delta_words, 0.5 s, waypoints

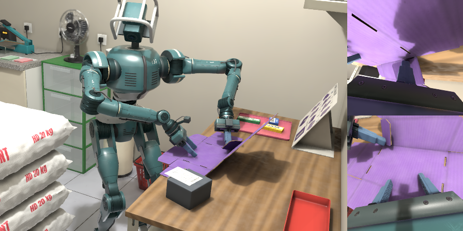R 149 711 1514, 74 67 -3, -4 0 -100, 70. L 306 696 1565, 5 71 -70, 100 1 9, 0. Base. Camera 1569, 3 34 94, 100 -8 0

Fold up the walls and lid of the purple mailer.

R left 3 down 16 tipleft 2 L right 4 up 12 away 42 cw 10 B500500500
